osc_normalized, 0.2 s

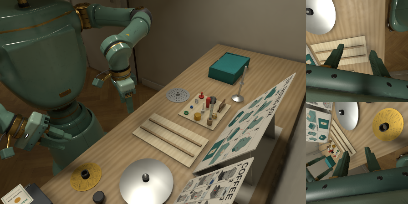R 513 -167 181, 40 58 -71, -35 -62 -71, 36. L 551 69 202, 3 -1 -100, -94 33 -3, 60. Base. Camera 1023 -255 666, -55 54 -63, 73 68 -6

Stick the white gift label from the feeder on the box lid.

[-0.088, -0.237, -0.028, 0.173, -0.103, -0.145, 0.36, 0.000, 0.000, 0.000, 0.000, 0.000, 0.000, -0.09, 0.000, 0.000, 0.000]
